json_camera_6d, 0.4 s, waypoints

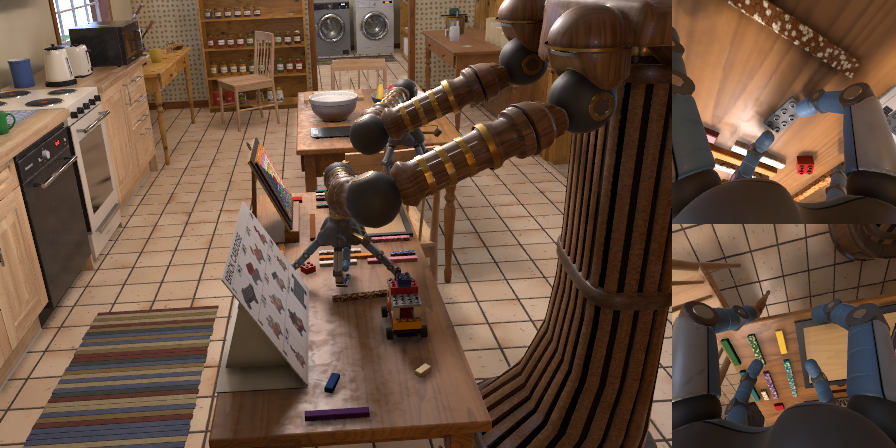R 239 -175 2220, 5 92 39, -80 26 -54, 109, tips 0 -64 179, 63 0 179, 0 65 179, -65 0 179. L 20 142 1758, 5 92 39, -16 40 -90, 50, tips 0 35 165, 146 0 157, 0 -35 165, -144 0 159. Base. Camera 1598, -4 -92 -39
{"right": {"position": [0.239, -0.175, 2.220], "rotation": [0.596, 0.285, -0.750, -0.801, 0.265, -0.536], "gripper": 0.109, "thumb": [0.000, -0.064, 0.179], "index": [0.063, 0.000, 0.179], "middle": [0.000, 0.065, 0.179], "ring": [-0.065, 0.000, 0.179]}, "left": {"position": [0.020, 0.142, 1.758], "rotation": [0.985, 0.024, -0.169, -0.164, 0.395, -0.904], "gripper": 0.050, "thumb": [0.000, 0.035, 0.165], "index": [0.146, 0.000, 0.157], "middle": [0.000, -0.035, 0.165], "ring": [-0.144, 0.000, 0.159]}, "base": [0.000, 0.000, 0.000]}

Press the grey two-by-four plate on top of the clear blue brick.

{"right": {"position": [0.238, -0.176, 2.220], "rotation": [0.596, 0.285, -0.750, -0.801, 0.265, -0.536], "gripper": 0.109, "thumb": [0.000, -0.063, 0.178], "index": [0.063, 0.000, 0.179], "middle": [0.000, 0.065, 0.179], "ring": [-0.064, 0.001, 0.179]}, "left": {"position": [0.020, 0.149, 1.761], "rotation": [0.984, 0.027, -0.177, -0.173, 0.395, -0.902], "gripper": 0.051, "thumb": [0.000, 0.036, 0.165], "index": [0.146, 0.000, 0.157], "middle": [0.000, -0.035, 0.165], "ring": [-0.146, 0.000, 0.158]}, "base": [0.000, 0.000, 0.000]}
